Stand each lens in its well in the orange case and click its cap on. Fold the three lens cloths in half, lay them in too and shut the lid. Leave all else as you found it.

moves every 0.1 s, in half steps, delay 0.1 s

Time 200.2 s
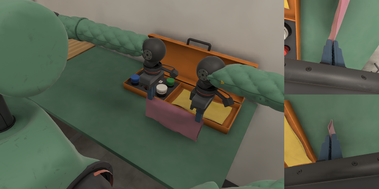C539 R559644396499600500443500418003e629569294 L516643427499600500443500418003e403590487

R566506502e506516468 L566506502
R558508520e504512492 L558508520
R548508532 L550510532
R538510540 L538512538
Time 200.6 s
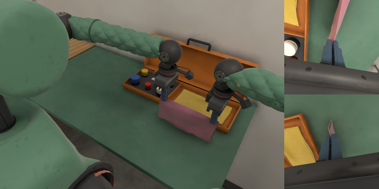C539 R572646397499600500443500418003e630572286 L529645428499600500443500418003e417591486

R532510542 L530510542
R528510542 L526510542
R528510542 L528510542500502500500
R526512540e498508538 L526514540e518510500
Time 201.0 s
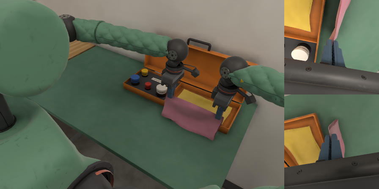C539 R579648406500600500443500418003e630573291 L536648437499600500443499418003e420593485

R526516538e498506536 L526516540e518510496
R526518538 L526518538e518516498
R524518538 L524518538e518518498
R524518540 L524520538e518520496
